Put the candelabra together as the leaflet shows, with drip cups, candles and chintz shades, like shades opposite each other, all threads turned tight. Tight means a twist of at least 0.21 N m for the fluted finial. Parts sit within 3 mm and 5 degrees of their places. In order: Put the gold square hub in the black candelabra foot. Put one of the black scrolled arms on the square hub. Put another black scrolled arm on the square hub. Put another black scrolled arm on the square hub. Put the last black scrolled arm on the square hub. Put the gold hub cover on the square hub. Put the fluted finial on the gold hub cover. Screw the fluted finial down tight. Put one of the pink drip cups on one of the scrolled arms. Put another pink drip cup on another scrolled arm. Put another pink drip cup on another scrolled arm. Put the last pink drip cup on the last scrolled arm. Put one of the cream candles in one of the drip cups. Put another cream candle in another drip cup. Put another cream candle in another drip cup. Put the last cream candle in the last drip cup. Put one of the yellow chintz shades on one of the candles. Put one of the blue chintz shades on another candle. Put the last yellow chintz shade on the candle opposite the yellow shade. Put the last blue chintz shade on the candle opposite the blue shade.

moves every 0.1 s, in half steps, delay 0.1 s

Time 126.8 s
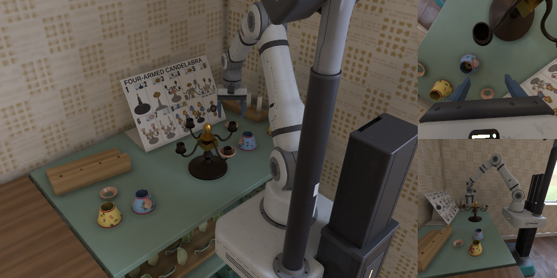C534 R524702584500600494400500500078e543585517

R511560604508504499500
R510564596
R508566584504502501500
R505558556
R502544529
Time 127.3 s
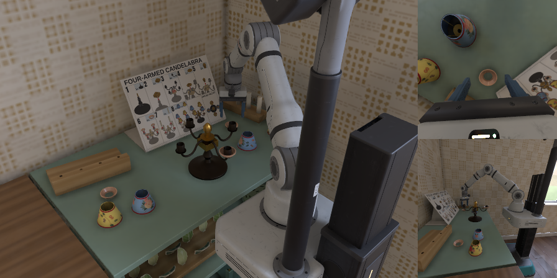C534 R527718608500600498400500502078e542605535

R501524510
R499510504
hold
hold
hold
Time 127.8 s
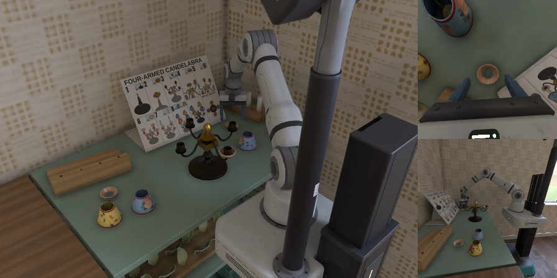C534 R527724612500600499400500502078e542611538

R499520498500500500493
R497540497
R497548497
R498538501
R502522499
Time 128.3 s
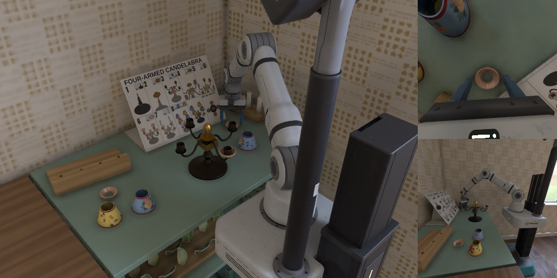C534 R526731612500600499400500502071e541615540

hold
hold
R500498500502500499483
hold
R500500500500500500500
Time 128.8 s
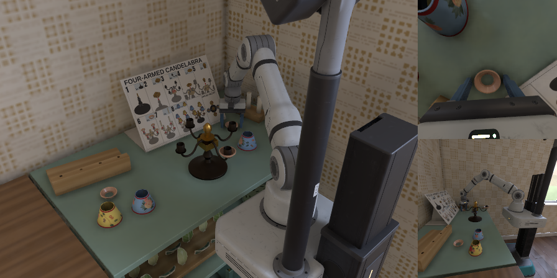C534 R527733612500600500400500502066e541615541

hold
R500496500
R500476500
R499448498500498500497
R496418495500496500497
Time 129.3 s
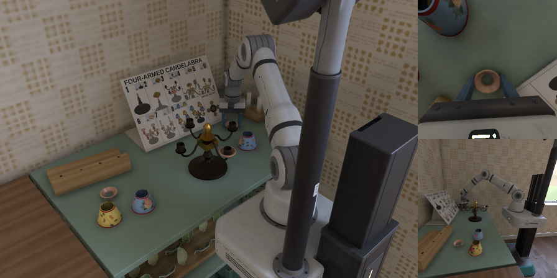C534 R527730612500600500400500502057e542613539

R489400487500492500497
R474394473500488500497
R460402457500486500497
R445422439500484500497
R434440428500484500497
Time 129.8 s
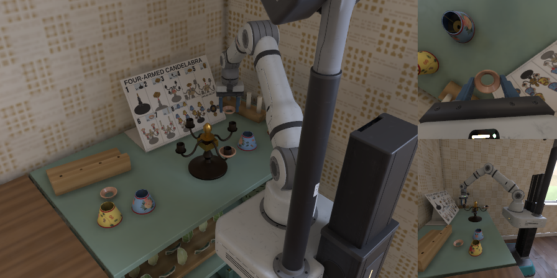C534 R522708607500600500400500494057e541600530

R428452421498484501497
R427456418498484501497
R427460418498484501497
R427460418500484500497
R425460418500484500497
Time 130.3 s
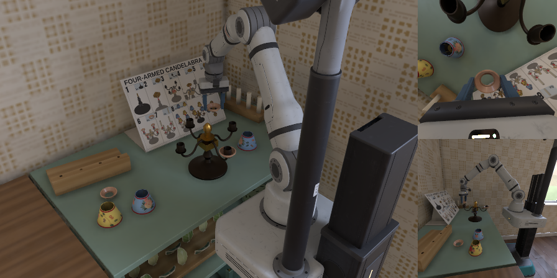C534 R505696587500600500402500480057e534586515

R425462418500486500497
R428470421498488501497
R435484429498492501500
R455504450498496501497
R475518471
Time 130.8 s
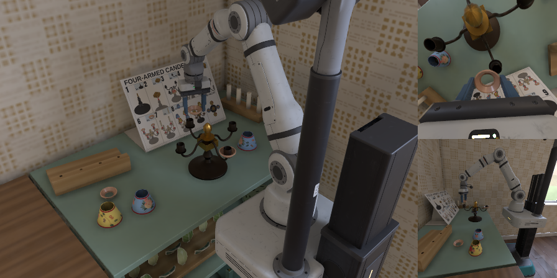C534 R486688566500600500405500469057e528578500

R492518488
hold
hold
hold
hold
R500502500
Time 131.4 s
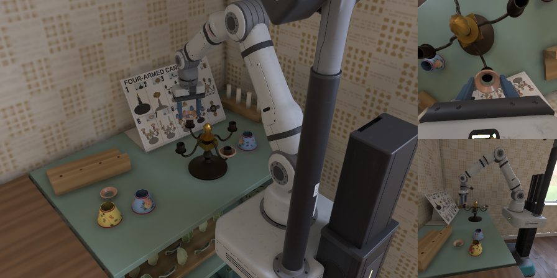C534 R484691564500600499405500469057e527578501

R500506500
R502508499
R502510499
R500510500
R500512500
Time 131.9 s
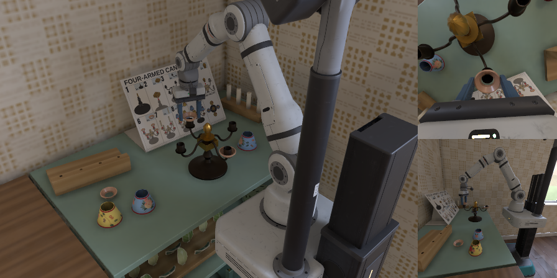C534 R484692564500600500405500469057e527579501

R500512500
R502512499
R500510500
R500510500
R500510500
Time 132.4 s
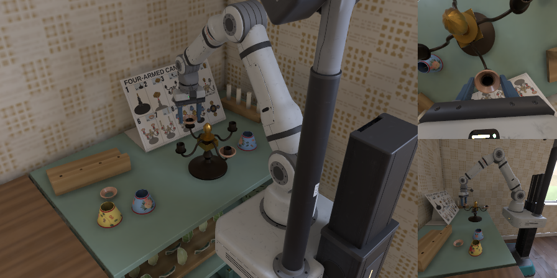C534 R484695564500600500405500469057e526580503

R500512500
R500512500
R500512500
R500510500
R500510500
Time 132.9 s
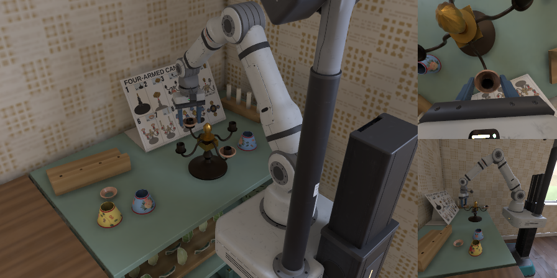C534 R484699564500600499405500469057e525581504

hold
hold
hold
R500500500500498500510
R501500502500500500514
R501498502500500500500
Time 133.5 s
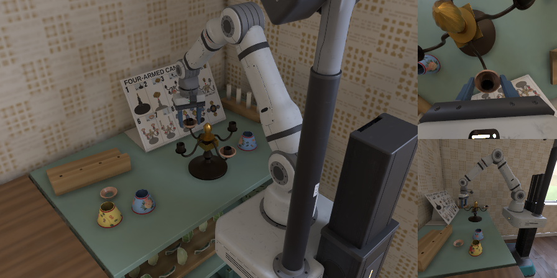C534 R484699564500600500405500468057e525582504

hold
hold
R500496500
R500478500
R497454497500500500507
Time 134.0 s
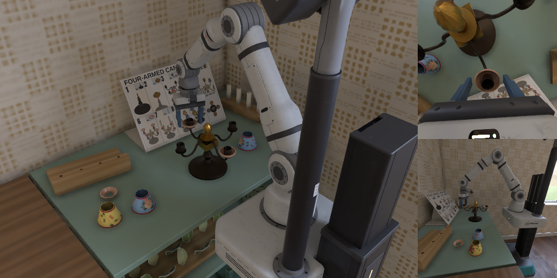C534 R484699564500600499405500469071e525582504

R478436480500496500500
R456438460500492500500
R433468441500484500500
R421500430500476500500
R415524426500470500500
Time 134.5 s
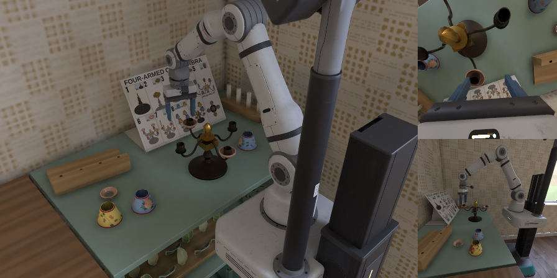C534 R475687555500600500408500462078e525577497

R415530426500468500500
R417532425500466500500
R415534426498466501500
R414534424498466501500
R415532426499466503500
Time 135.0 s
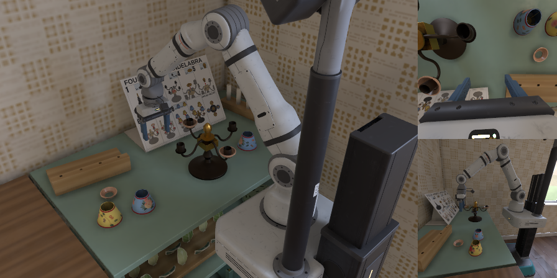C534 R453695537501600500422500437078e513580491

R415530426501466502500
R415532426500466500500
R415532426500466500500
R415534426498466501500
R417538427499468503500
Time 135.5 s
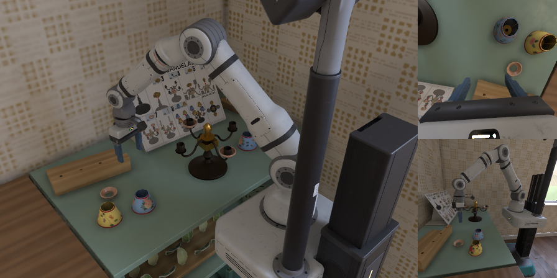C534 R432703518501600500444500417078e499587485

R421546430499470503500
R433562443501476502500
R449572456500482500500
R472566474
R488548489
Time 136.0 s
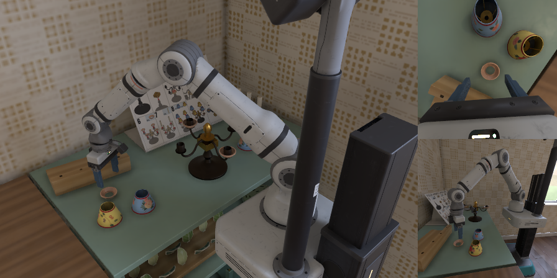C534 R416718503501600500463500407078e485599479

R499524496
R500508500
hold
R501500502500498500500
hold
hold
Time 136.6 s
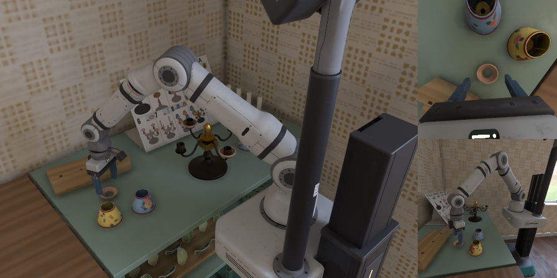C534 R415722503500600500464500407078e482603480

hold
R501522497501502502493
R501542496
R501552497
R498542501
R500526500
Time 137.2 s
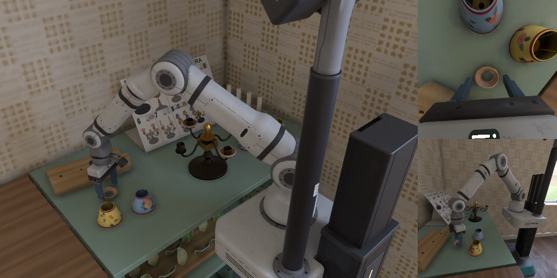C534 R415730502500600500463500407071e479608480

hold
hold
R502498499500500500483
hold
hold
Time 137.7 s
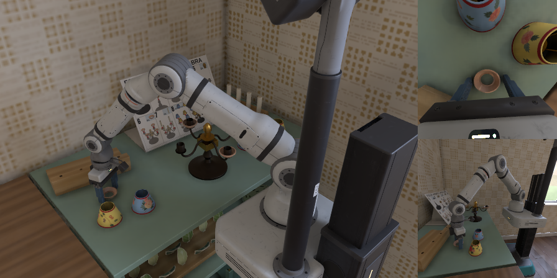C534 R415732502500600500463500407064e478608480

hold
R503496501
R510478503
R522458507500502500500
R543438515500506500500
